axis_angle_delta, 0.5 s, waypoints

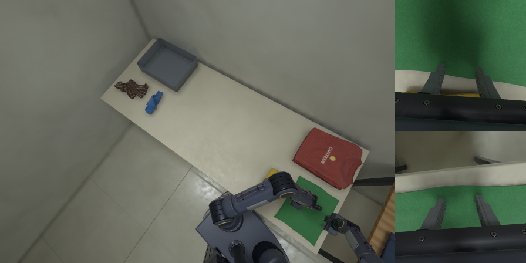R 454 -289 22, 0 0 -100, -99 -15 0, 50. L 423 -79 36, -1 0 -100, -98 -20 1, 50. Base. Camera 140 266 1341, 13 30 -94, 71 -69 -13

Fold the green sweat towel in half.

right position: 0.0 0.0 -0.5
left position: 0.0 -0.2 -2.0; rotation: 0.05 0.02 -1.00 2.7; gripper: 4.9
base: 0.0 0.0 0.0
